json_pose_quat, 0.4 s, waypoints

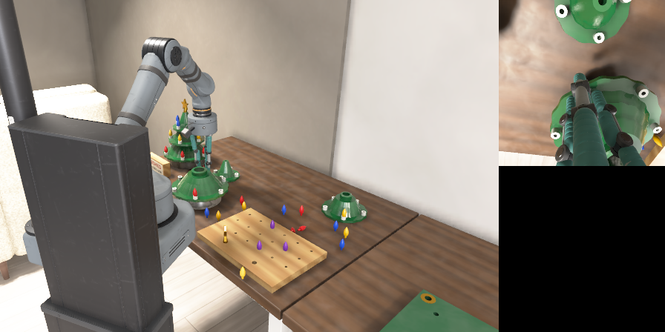R 559 101 76, 1 -1 -100, 53 -85 1, 25. Base. Camera -592 -503 664, 85 32 -41, 36 -93 1
{"arm": {"position": [0.559, 0.101, 0.076], "rotation": [0.005, 0.962, 0.274, 0.002], "gripper": 0.025}, "base": [0.000, 0.000, 0.000]}

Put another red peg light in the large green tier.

{"arm": {"position": [0.559, 0.101, 0.081], "gripper": 0.029}}
